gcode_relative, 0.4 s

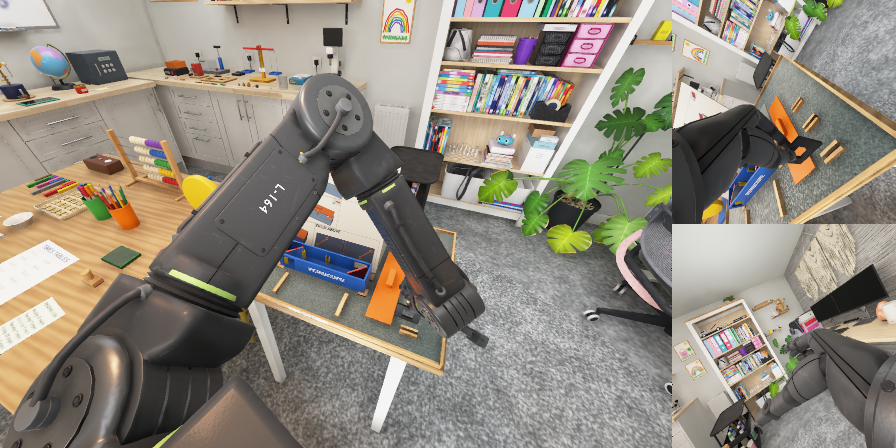R 432 -373 365, 62 77 -15, 77 -56 31, 81, tips 13 -10 103, 18 89 104, 3 90 105, -11 90 102, -24 88 86. L 465 133 104, -9 29 -95, -95 -30 0, 0, tips 13 -33 105, 13 -47 106, 6 -37 57, -9 -34 51, -18 -34 46. Base. Head 40 39. Camera 119 52 596, 60 50 -63, 64 -77 0

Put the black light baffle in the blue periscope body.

T1 G91 G1 X0.0 Y0.7 Z0.2
T2 G91 G1 X4.5 Y73.7 Z12.4 A1.8 B-0.8 C-23.5 S0.2
